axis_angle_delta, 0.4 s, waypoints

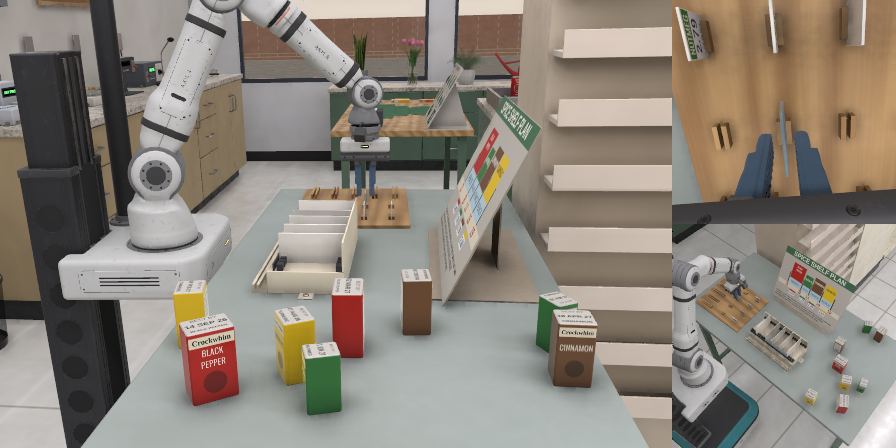R 507 113 50, 0 0 -100, -100 3 0, 18. Base. Camera 509 -1327 418, -5 95 -30, 100 4 -2

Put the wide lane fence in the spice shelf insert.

position: 0.0 0.0 -1.2; rotation: 0.13 -0.99 0.05 0.1
